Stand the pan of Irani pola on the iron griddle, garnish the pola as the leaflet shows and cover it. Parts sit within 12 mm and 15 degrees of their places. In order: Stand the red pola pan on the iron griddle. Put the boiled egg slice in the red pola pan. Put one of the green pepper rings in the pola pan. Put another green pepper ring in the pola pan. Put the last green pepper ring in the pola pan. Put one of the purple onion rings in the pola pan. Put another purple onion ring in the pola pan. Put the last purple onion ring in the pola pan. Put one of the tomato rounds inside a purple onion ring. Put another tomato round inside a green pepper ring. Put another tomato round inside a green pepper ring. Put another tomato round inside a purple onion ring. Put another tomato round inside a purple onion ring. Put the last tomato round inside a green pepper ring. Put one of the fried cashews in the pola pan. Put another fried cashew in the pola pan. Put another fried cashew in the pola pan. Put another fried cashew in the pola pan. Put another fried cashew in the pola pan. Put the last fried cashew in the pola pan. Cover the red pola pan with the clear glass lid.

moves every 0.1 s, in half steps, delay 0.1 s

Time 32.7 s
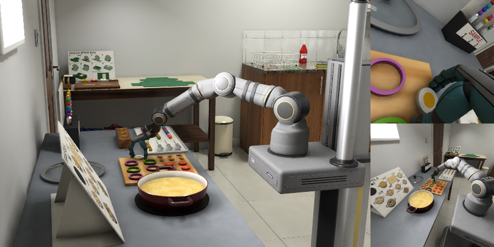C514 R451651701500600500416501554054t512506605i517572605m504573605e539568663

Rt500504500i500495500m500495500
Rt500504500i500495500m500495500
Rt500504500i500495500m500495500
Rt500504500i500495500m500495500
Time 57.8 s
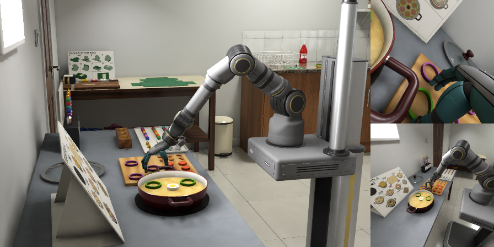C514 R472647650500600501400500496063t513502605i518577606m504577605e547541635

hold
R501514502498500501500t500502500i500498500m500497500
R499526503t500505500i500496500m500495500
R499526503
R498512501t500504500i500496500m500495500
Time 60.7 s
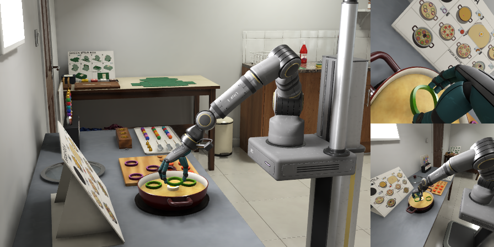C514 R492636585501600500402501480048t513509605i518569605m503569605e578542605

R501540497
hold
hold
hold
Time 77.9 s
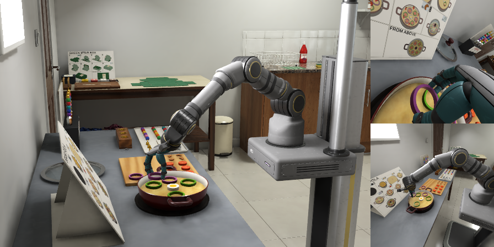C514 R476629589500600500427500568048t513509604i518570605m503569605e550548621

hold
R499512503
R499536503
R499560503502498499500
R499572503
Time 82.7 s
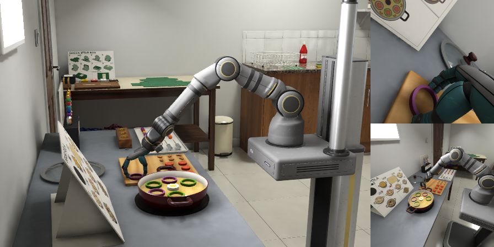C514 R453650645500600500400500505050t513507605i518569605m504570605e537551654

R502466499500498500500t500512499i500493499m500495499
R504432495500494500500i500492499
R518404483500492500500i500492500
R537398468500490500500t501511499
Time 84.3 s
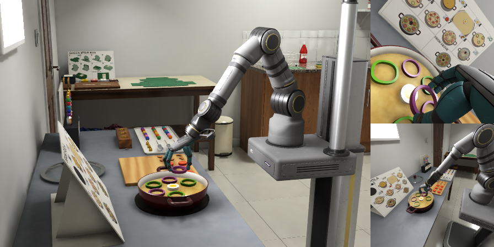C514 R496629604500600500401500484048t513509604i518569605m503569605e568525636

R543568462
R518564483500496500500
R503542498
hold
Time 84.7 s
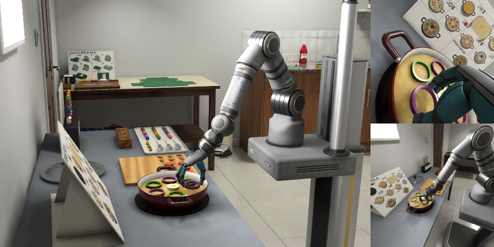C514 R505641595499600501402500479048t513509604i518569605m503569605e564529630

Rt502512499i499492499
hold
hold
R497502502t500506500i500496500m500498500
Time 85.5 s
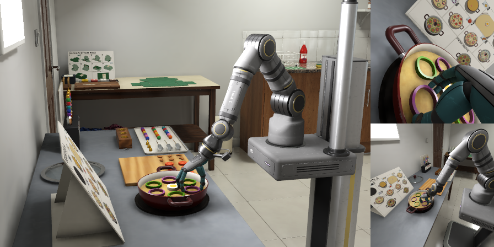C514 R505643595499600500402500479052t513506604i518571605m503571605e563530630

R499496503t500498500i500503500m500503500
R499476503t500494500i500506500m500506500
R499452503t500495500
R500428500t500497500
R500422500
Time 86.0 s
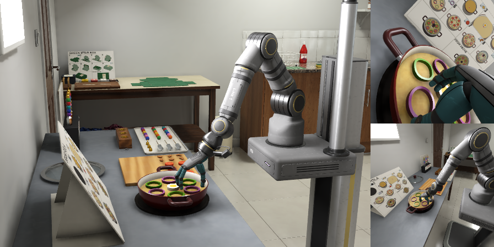C514 R505638595499600500402500479062t513502605i518576605m503576605e568526632

R500444500
hold
R499494503
hold
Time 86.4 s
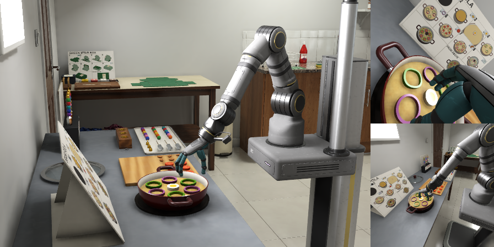C514 R505629595499600500402499479063t513502605i518577605m503577605e572523635

hold
R495500532499512498500t500503500i500497500m500497500
R492500567499522498500t500505500i500495500m500495500
R488500596500534500500m500495500
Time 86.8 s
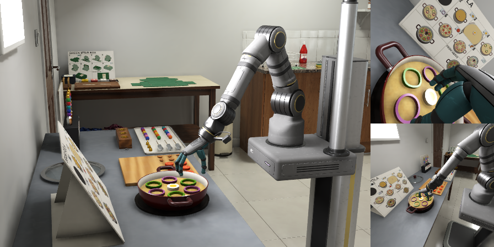C514 R505629596500600500402500480062t513502605i518576605m503576605e572523635

R491500609500538500500t500505500i500495500m500495500
R489500614500542500500t500501500i500499500m500499500
R488500617500542500500t500505500i500497500m500499500
R487500618500542500500t500501500m500498500
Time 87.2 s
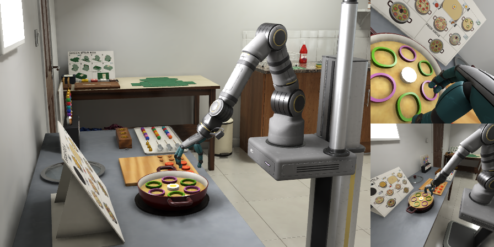C514 R503629617500600500400500507051t513507605i518571605m503571605e574521641

R488500617500542500500t500502500m500499500
R489500619502542499500t500506500i500495500m500497500
R488500617502542499500t500501500i499500500m500499500
R488502617502542499500i500501500
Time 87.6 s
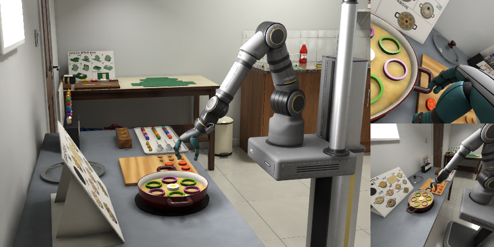C514 R501629639500600500405500532044t513511605i518567605m503569605e574520644

R488502617500542500500
R488500617500542500500
R488502617500540500500
R487512615500540500500
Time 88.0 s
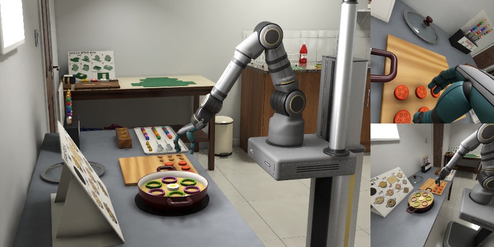C514 R499629660500600499417501556046t513510605i518569605m503569605e571521647

R489528610500542500500
R489552594501542502500
R491572574503540501500e420554472
R494574547502534499500e427558468
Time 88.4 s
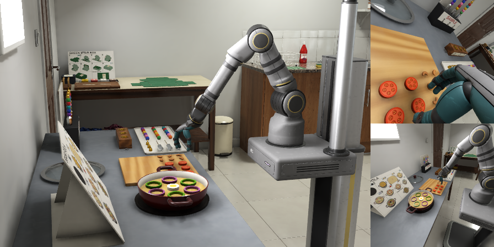C514 R497636679500600499435501576046t513510605i518569605m503569605e559527646

R497564523500526500500e443550473
R498538508
R499518503501506502500
hold
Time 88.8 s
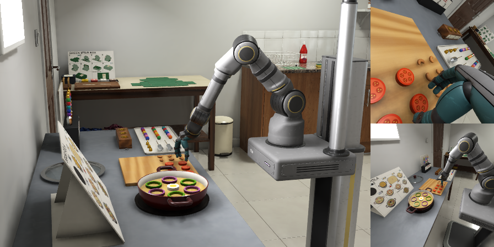C514 R497646684500600499446501584046t513510605i518569605m503569605e552534643

hold
hold
hold
hold
R502516499t500505500i500495500m500495500
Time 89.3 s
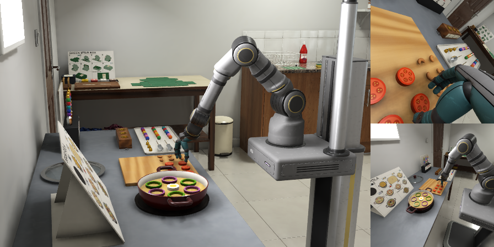C514 R497646684500600500447500585046t513510605i518569605m503569605e551534642

R502530499501500497500
R502528499i500495500m500495500
R500514500t500504500i500495500m500495500
Rt500504500i500495500m500495500
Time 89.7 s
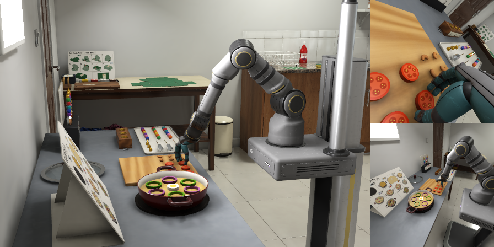C514 R497650683501600500447500585037t513514605i518564605m503564605e549537640

Rt500504500i500495500m500495500
Rt500501500i500495500m500495500
Rt500502500i500498500m500499500
Rt500507499i500497499m500499499
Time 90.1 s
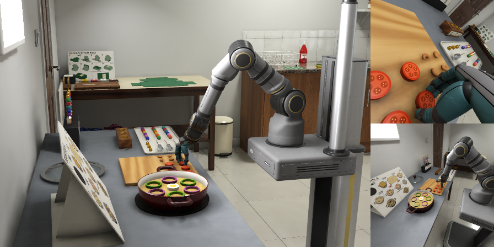C514 R497650683501600500447500585031t513515605i518559606m503559606e549537640

R500494500500498500500t500512498i500495499m500499499
R499466498500492500500t501512498m500497499
R497436495500482500500t501512497i500492498m500495499
R495410480500472500500
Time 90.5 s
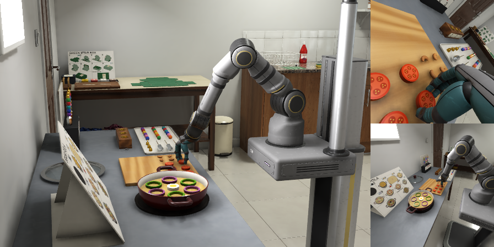C514 R497645683501600500443500582029t513518605i518560606m503560605e552533642

R493404460500464500500t501511498i499491498
R489420433500458500500
R485444409500456500500
R481470394500456500500
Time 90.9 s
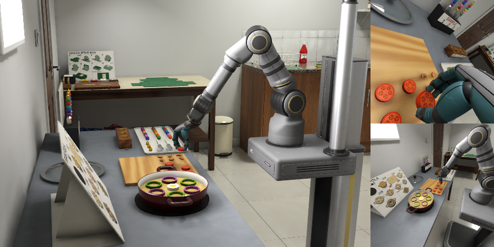C514 R495630672500600500424500565029t513518605i518559605m503559605e566523647

R480486387500456500500
R479496383499456498500
R479500383499456498500
R479500383497458499500
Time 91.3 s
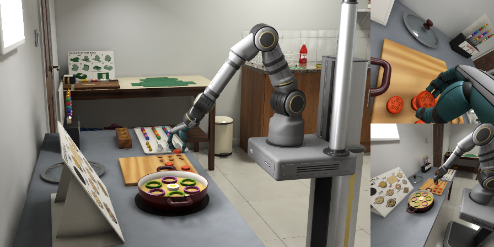C514 R492629651501600501409500542029t513518605i518559605m503559605e568523644

R479500383498458501500
R479502383498458501500
R479506386500456500500
R481522394500456500500
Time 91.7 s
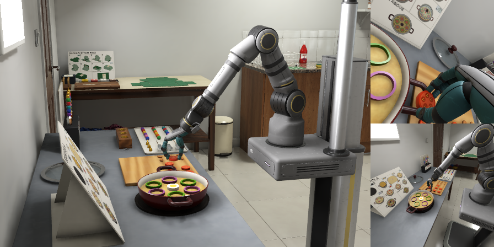C514 R488629630500600501401500516029t513518605i518559605m503559605e566525640

R484540410500458500500e470530460
R491554443498472501500
R495556475497486499500
R497538495
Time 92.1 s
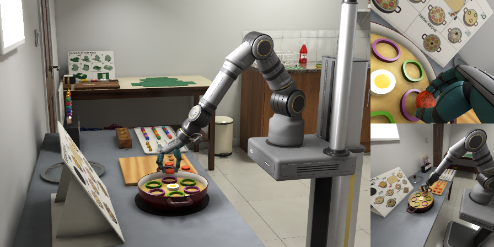C514 R486638618500600501400500497029t513518605i518559605m503559605e560530634

R498516501498498501500
hold
hold
hold
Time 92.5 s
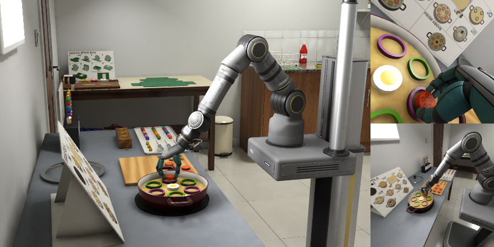C514 R486640617500600500400500496029t513518605i518559605m503559605e557531636

R498500504t501509498i500495499m500497499
R498502504t500503500i500498500m500499500
Rt500499500i500501500m500501500
Rt500499500i500501500
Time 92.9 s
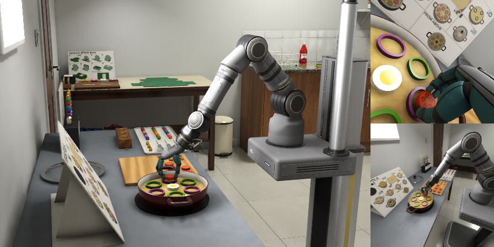C514 R486640618500600500400500496031t513516605i518559606m503559605e557531637

Rt500498500i500502500m500502500
R499496503t500498500i500502500m500503500
R500478504t500495500i500506500m500506500
R500454504t500494500i500508500m500508500
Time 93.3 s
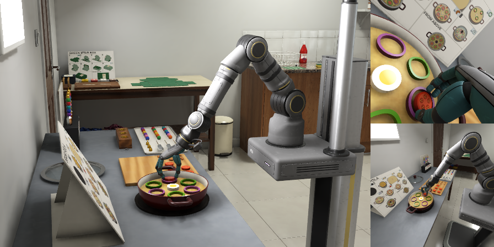C514 R485639618500600501400500496036t513514605i518562606m503563606e558531636

R498440517e544472496
R497446552t500498500e531472526
R495462593
R496480618e510484534
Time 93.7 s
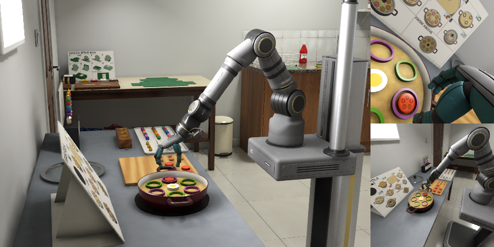C514 R485631624500600500400500496047t512509605i518569606m503569606e563527637

R497492624e503494517
R495498625e494500513
R495500625e484504521
R496502627
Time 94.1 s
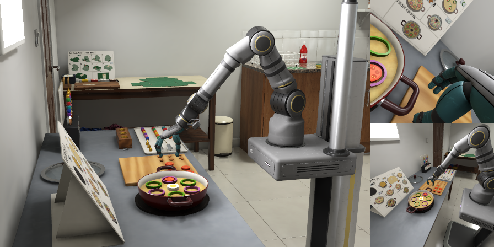C514 R484629649500600500400500496047t512510605i518569606m503569606e563525642

R495506625
R496514622
R496532615
R496558599
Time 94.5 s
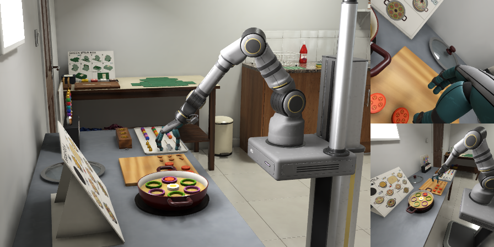C514 R484632671500600500400500496047t512510605i518569606m503569606e557528648

R496574574
R497574543
R500558521
R499534507
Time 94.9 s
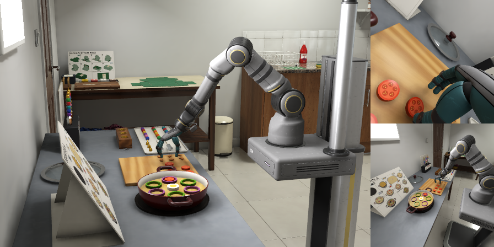C514 R483643680500600500400500496047t512510605i518569606m503569606e548535651

hold
hold
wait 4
R501498497
hold
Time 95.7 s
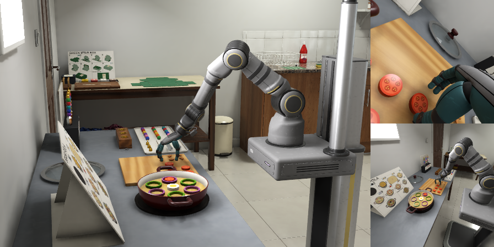C514 R483646681500600500400500496047t512510605i518569606m503569606e546538651

hold
hold
R499518503t500502500i500498500m500498500
R499534503t500506500i500495500m500495500
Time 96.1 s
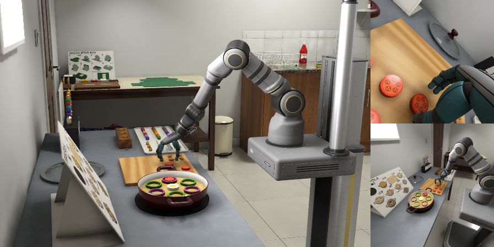C514 R484646681500600500400500496047t512510605i518569606m503569606e546538651

R499532503497500499500
R500516500t500505500i500495500m500494500
Rt500505500i500494500m500494500
R500500500t500504500i500494500m500494500
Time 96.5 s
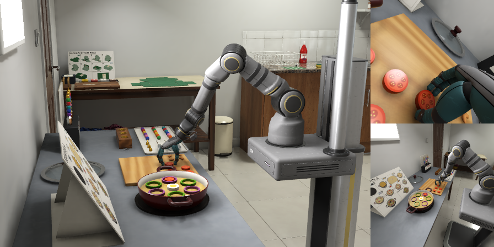C514 R484651681500600499400500496036t513515605i518563606m503563606e543542651

Rt500505500i500494500m500494500
Rt500500499i500499500m500497500
Rt500505499i500497499m501499499
R500496500t501510498i500494499m501498499
R500468500500502500500t501513497i500492498
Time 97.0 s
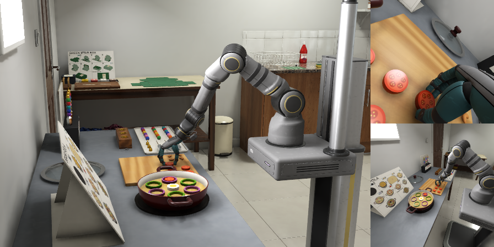C514 R484651681500600499400500496031t512516605i518560606m503559605e543542651

R501434497500504500500t501512498m500497499
R505406485500504500500t501512498i499492498m500496499
R510398469500506500500m500495499
R520416438502506499500
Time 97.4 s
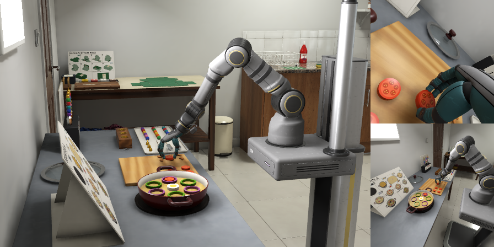C514 R484641680500600499400500498029t513518604i518559605m504559605e549535651

R526444412502506499500
R525474391500506500500
R519490383499506498500
R504500378499506498500
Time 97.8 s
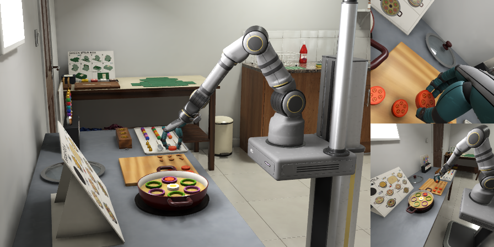C514 R488629663500600500400500502029t513518605i518559605m504559606e565524647

R488502378499506498500
R469502382500506500500
R456500387500506500500
R450500388500506500500
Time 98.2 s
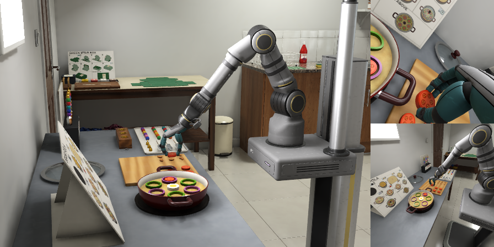C514 R485629641500600500400500506029t513518605i518559605m504559606e564525641

R450498388498506501500e466526485
R455498385498506501500
R459502388498506501500
R467522397500506500500
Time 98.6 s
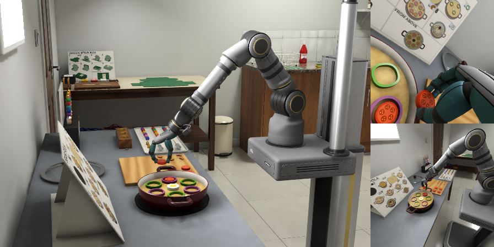C514 R477629621500600500401500511029t513518605i518559605m504559606e558530637

R472544415500506500500
R484556447
R492556477
R498536497
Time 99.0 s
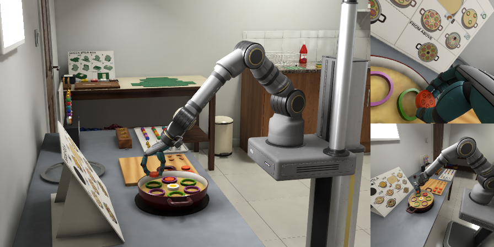C514 R472636607501600500401501514029t513518605i518559605m504559606e553537630

R499516503
hold
R499500503
hold
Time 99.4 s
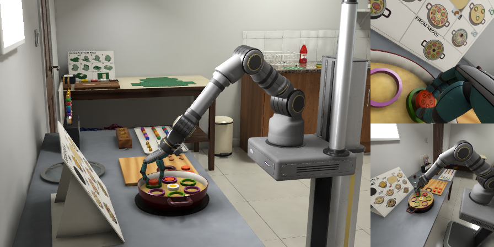C514 R472640606500600500401500514029t513518605i518559605m504559606e552540627

Rt501509499i500494499m500497499
R499500503t500503500i500498500m500499500
R499502503t500499500i500501500m500501500
Rt500499500i500501500m500502500
Rt500498500i500502500m500502500
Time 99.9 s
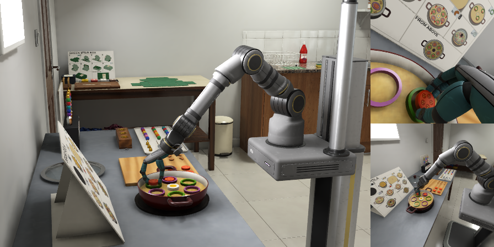C514 R472641606500600500401500514032t512516605i518560606m503560606e552540627

Rt500498500i500503500m500503500
R501494502t500495500i500506500m500507500
R501470502500506500500t500494500i500507500m500508500
R502442508500512500500
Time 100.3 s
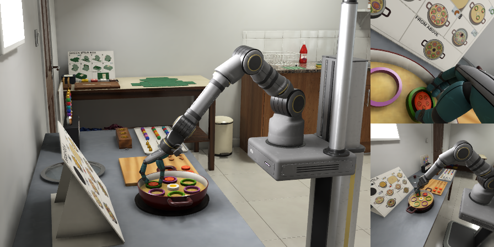C514 R472640606500600500401500514039t512513605i518565606m503565606e552540627

R512436533500524500500
R527450560500534500500
R536470583500540500500
R540486590500542500500
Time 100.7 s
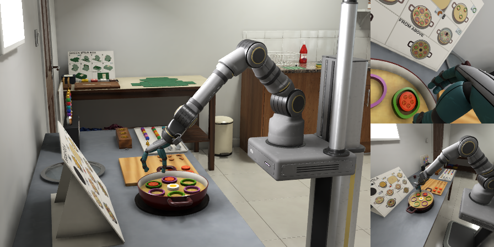C514 R475630613500600500404500529047t512509605i518569606m503569606e558532631

R540494595500544500500
R542500594500544500500
R542500594502544499500e515482522
R542500594501544497500e513484523
